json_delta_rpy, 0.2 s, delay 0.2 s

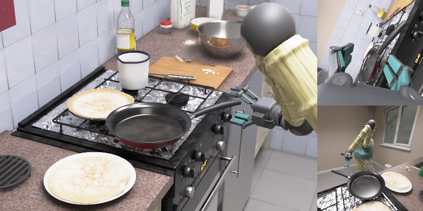R 104 -936 160, 46 -88 -11, -22 0 -98, 90. Camera 869 371 904, -32 -83 -45, -93 36 1

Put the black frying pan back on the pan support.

{"arm": {"position": {"x": -0.6, "y": -0.6, "z": 0.0}}}
